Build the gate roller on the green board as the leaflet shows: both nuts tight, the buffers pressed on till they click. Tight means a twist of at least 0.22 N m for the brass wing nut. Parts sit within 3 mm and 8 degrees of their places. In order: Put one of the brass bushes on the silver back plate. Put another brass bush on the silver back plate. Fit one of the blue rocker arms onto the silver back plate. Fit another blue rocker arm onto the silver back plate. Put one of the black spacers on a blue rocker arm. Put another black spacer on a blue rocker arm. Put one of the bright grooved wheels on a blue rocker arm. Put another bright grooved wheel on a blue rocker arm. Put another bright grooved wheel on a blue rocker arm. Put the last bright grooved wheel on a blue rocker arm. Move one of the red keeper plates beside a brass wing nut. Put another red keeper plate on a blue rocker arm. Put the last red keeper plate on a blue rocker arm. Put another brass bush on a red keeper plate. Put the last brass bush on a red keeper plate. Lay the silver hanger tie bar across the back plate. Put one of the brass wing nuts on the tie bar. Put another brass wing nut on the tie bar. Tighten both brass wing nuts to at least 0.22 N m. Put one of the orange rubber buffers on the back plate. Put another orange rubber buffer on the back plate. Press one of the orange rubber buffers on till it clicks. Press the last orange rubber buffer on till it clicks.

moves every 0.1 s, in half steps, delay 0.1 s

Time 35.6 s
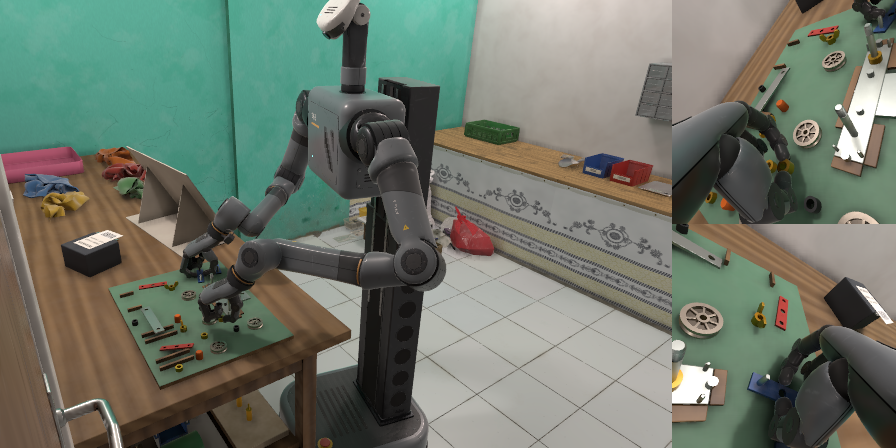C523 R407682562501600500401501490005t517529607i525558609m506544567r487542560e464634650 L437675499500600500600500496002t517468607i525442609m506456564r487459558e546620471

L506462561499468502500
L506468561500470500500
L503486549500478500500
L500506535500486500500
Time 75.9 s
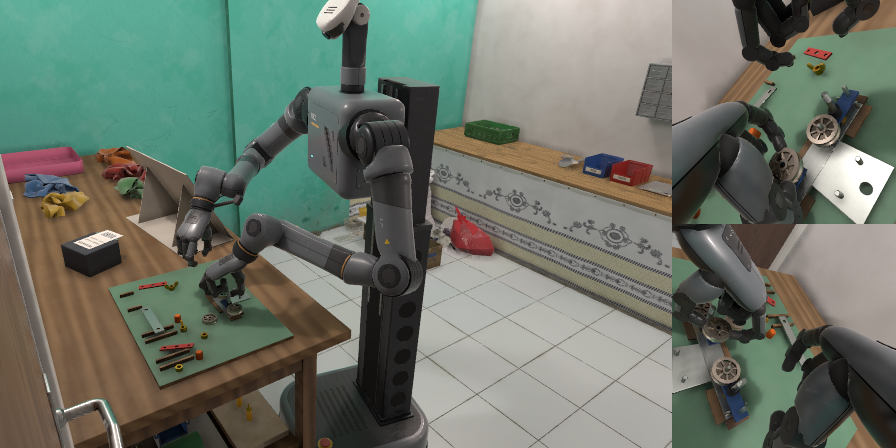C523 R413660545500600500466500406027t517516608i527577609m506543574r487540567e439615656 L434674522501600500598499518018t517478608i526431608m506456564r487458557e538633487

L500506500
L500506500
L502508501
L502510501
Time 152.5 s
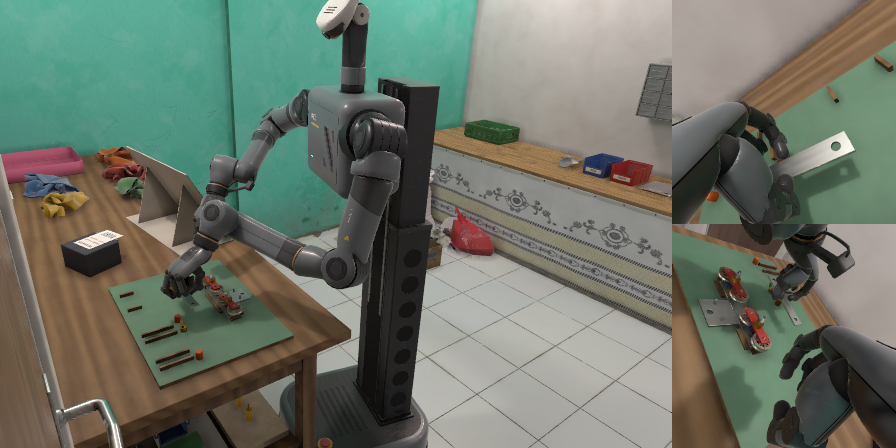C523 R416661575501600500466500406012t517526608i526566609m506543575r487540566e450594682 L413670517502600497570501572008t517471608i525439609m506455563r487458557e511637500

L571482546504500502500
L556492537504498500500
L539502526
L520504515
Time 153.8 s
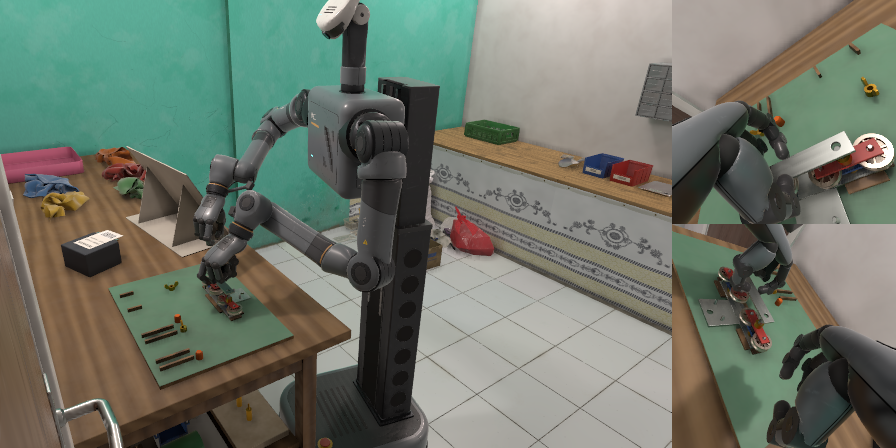C523 R416661575501600500466500406012t517526608i526566609m506543575r487540566e450594682 L430668529500600502570499571008t517471608i525439609m506455563r487458557e525640503

L500506500
hold
L500504500
L500508500
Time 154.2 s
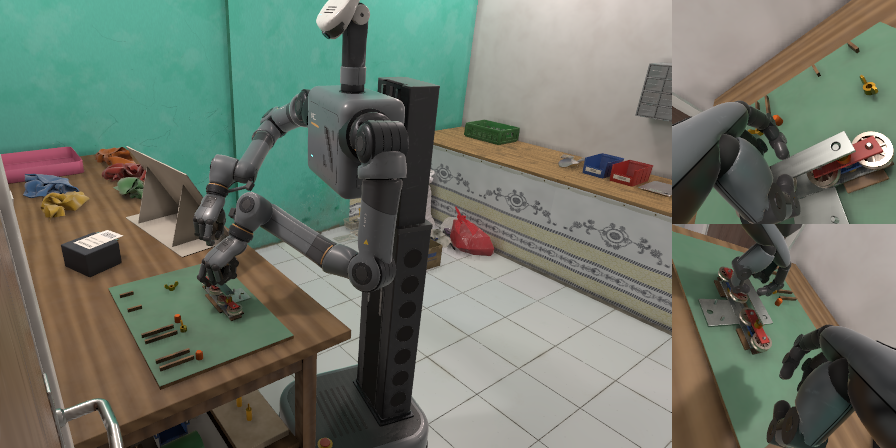C523 R416661575501600500466500406012t517526608i526566609m506543575r487540566e450594682 L430669529500600502571498571008t517471608i525439609m506455563r487458557e525640503

L502510501e501498492
L503510499
L501510498499500502500
L500508500
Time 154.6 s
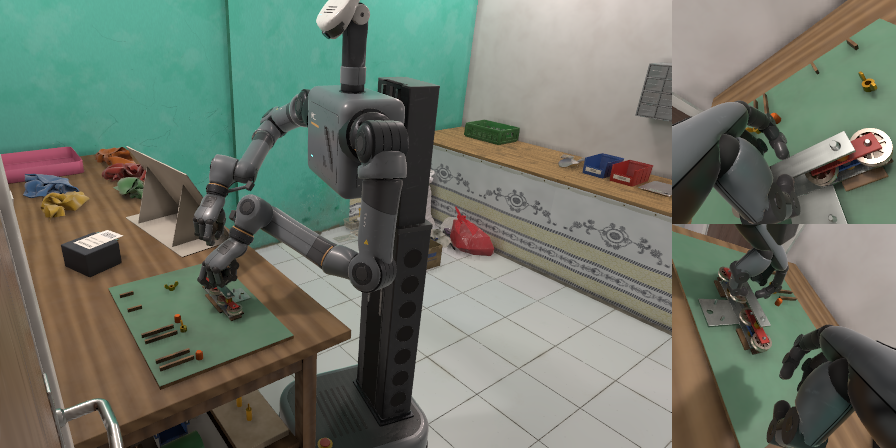C523 R416661575501600500466500406012t517526608i526566609m506543575r487540566e450594682 L430671528500600502571499571008t517471608i525439609m506455563r487458557e525640502

hold
hold
hold
L500500500t500498499i500503498
L500502500t501500500i500501500
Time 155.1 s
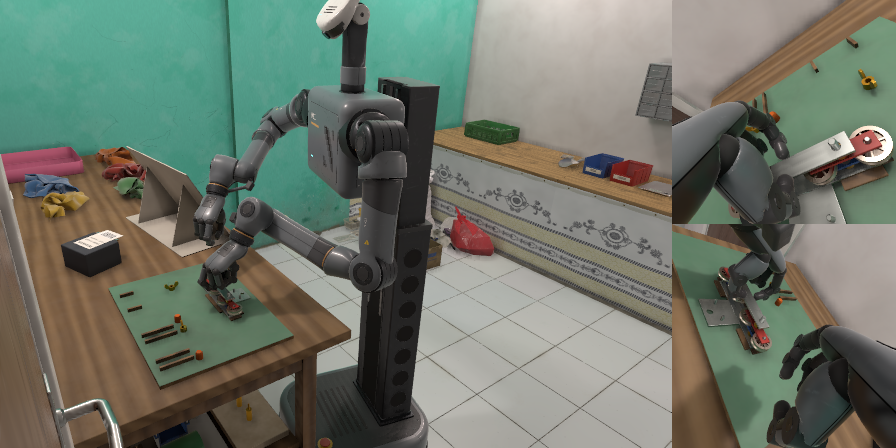C523 R416661575501600500466500406012t517526608i526566609m506543575r487540566e450594682 L430672528499600502571499571008t517471608i525439609m506455563r487458557e526640502

L500500500t500501500i500499500
R499500497500504500500 L500496500
R489506486500524500500 L498480495t500501500i500499500
R479512473500548500500 L492466483500504500500t500502500i501495500m500501504r500501504
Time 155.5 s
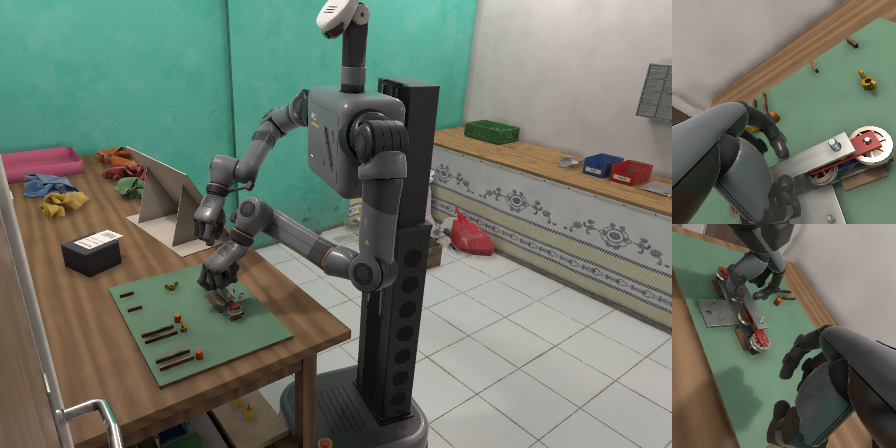C523 R415661574501600500463500407012t517526608i526566609m506543575r487540566e450595681 L430672528499600502571499571009t517472608i525439609m506455563r487458557e526640502

R476516465500560500500 L483474464497516503500t500501500m500500506r500501505
R473516462500564500500 L474490445496526505500m500500506r500501505
R472516459502566501500 L469504436495532507500m500500506r500501505
R471516461502566501500 L468512434495532507500m500501505r500501505
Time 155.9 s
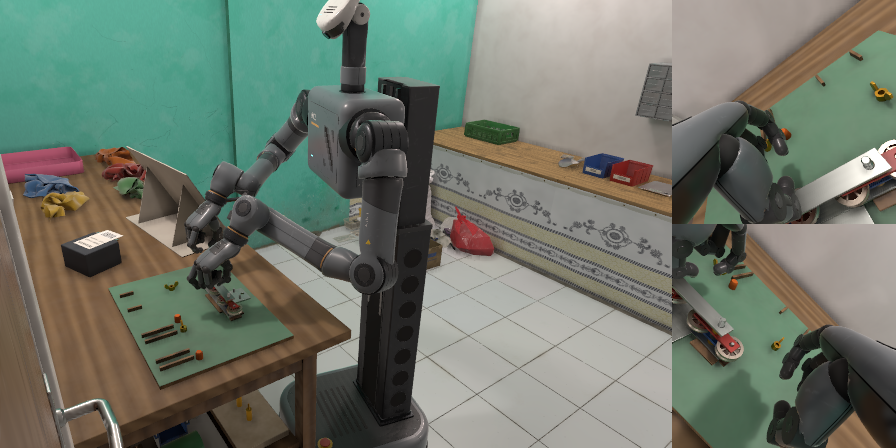C523 R410664567501600499428501431012t517526608i526566609m506543575r487540566e455613672 L426667520497600500579502561012t517474608i526434609m506455570r487459562e526638496

R471516461502566501500e503568412 L468516434494532508500m500501504e513470434
R473516462500566500500e499556408 L469518436496532509500m500500502
R473516462501566503500e498548403 L469520436497534507500
R473516462501566503500e498540399 L471520437495532507500
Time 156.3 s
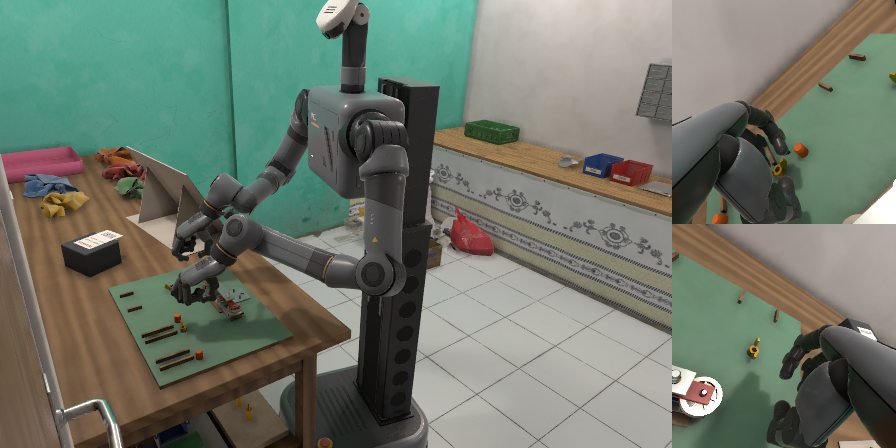C523 R404667559502600499404501473012t517526608i526566609m506543575r487540566e456628654 L419671506492600498591509540012t517474608i526434609m506456574r487460566e528632483

R471516461502564501500e495530395 L477522448495526507500
R471516461500564500500e494520393 L484522462498518506500
R473516462500566500500e492510392 L491514481
R474518465502564501500
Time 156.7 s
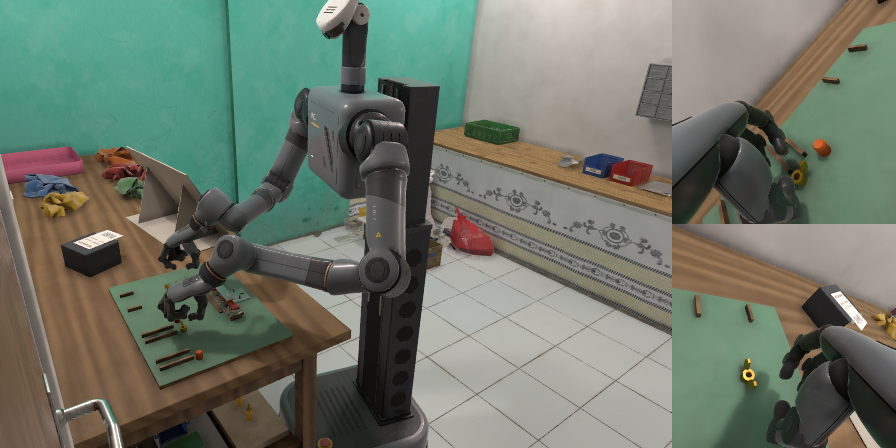C523 R398671551501600499402501521012t517526608i526566609m506543575r487540566e456635632 L415676496488599497596513523012t517474608i526434609m506456575r487460566e529626474

R477522468502556501500
R481522474502546501500 L500500500500502500500
R489514484500526500500
R498504495499508502500
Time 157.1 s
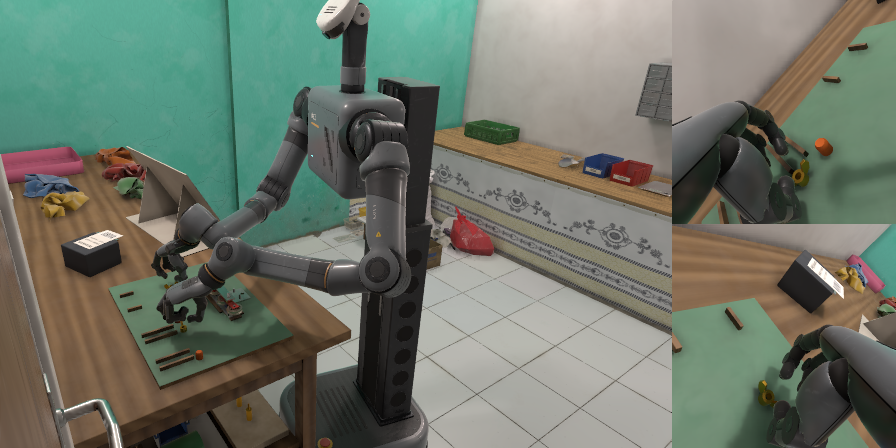C523 R393675544501600500417501556012t517526608i526566609m506543575r487540566e455634612 L414676495487599497597513522012t517474608i526434609m506456575r487460566e529626474

hold
R501500503
hold
L500500500
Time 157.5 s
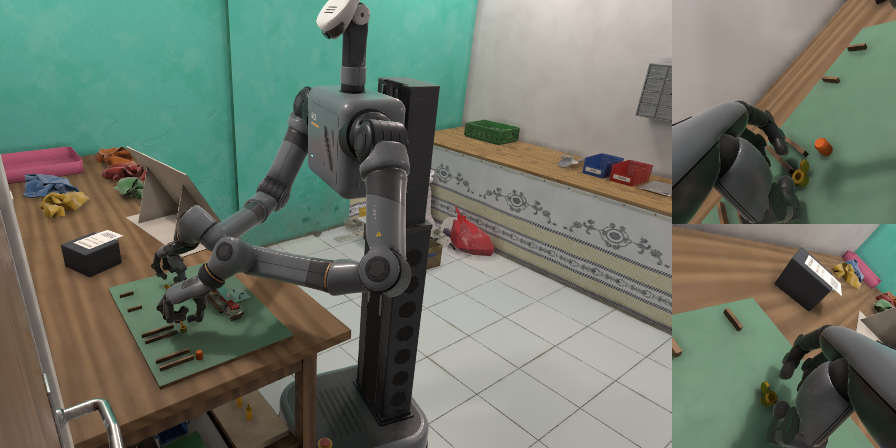C523 R393675544500600500418500557012t517526608i526566609m506543575r487540566e455634610 L414676495487599497597513522012t517474608i526434609m506456575r487460566e529625474

R500504500 L500504500500498500500
R499512502500502500500 L501512503
R499520502 L501520503500498500500
R500524500 L500526500
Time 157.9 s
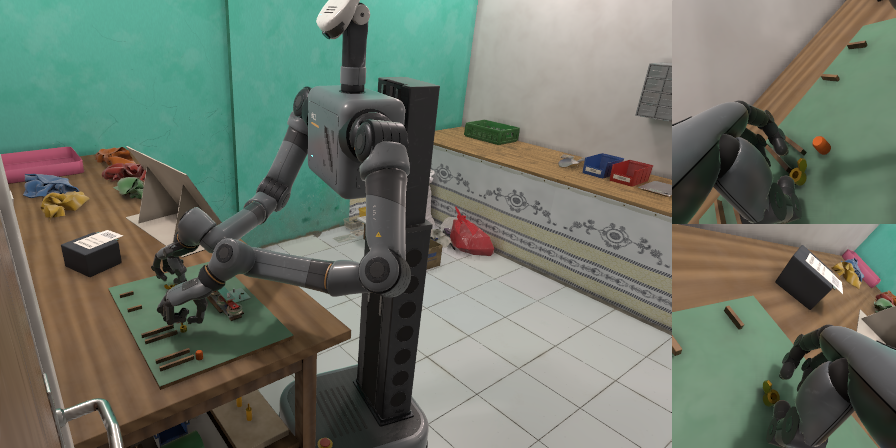C523 R393677545500600500418500558012t517526608i526566609m506543575r487540566e455634610 L414677496487599497596513523012t517474608i526434609m506456575r487460566e529626475

R501524498 L500524500
R500520500 L500520500
R500512500 L500514500
hold
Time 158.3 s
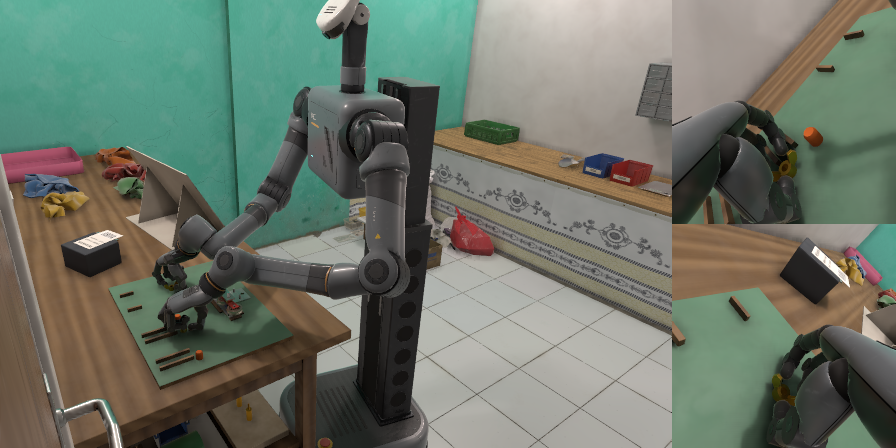C523 R393682544500600500418500558012t517526608i526566609m506543575r487540566e456634610 L414682496488599497596513524012t517474608i526434609m506456575r487460566e529628476

hold
Rt500503500i500497500 Lt500497500i500503500
Rt500505500i499495500 Lt500495500i500505500
Ri499495500
Ri499495500 Li500505500
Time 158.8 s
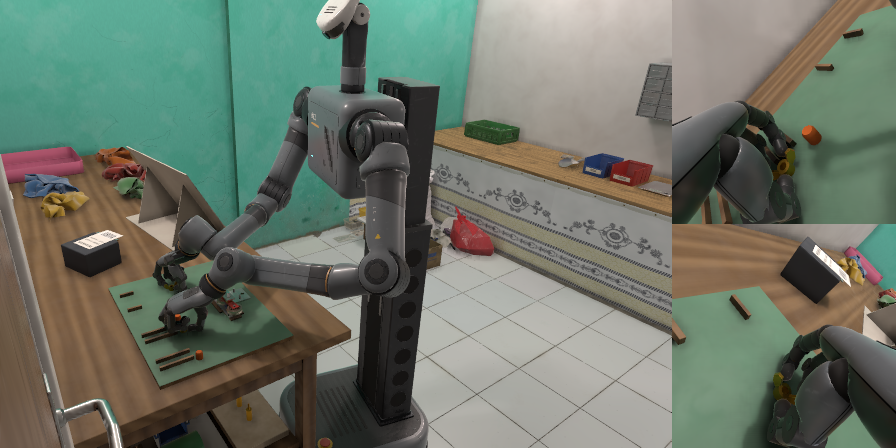C523 R393682544500600500418500558008t517529608i525564609m506543575r487540566e456634610 L414683496487599497596513524009t517471608i525436609m506456575r487460566e529628477

Ri499494500 Li500505500
Rt500501500i499494500 Lt500499500i500505500
Rt500499499i500499499 Lt500502499i500501499
Rt501502498i500497497m500500498r500500499 Lt501498498i500503498m500500498r500499498
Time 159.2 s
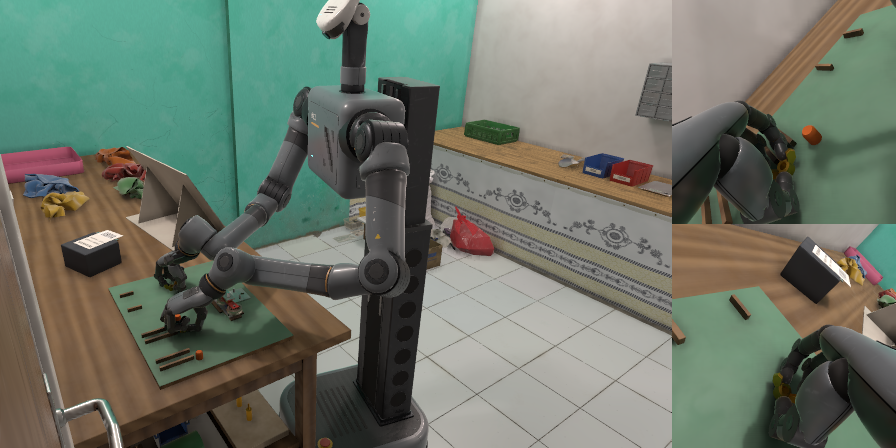C523 R393682544500600500418500558004t517531608i525558610m506543575r487540566e456634610 L414683496487599497596513524004t517469608i525441609m506456574r487460566e529628477

Rt502506497i500495496m500500497r500500497 Lt501494497i500505496m500500497r500500497
Rm500500497 Lm500500497r500500497
R500500500t501508497i499493497m500500497r500500497 Lt501493498i500506498m500500497r500500497
Rm500500497r500500497 Lt501493498m500500497r500500497
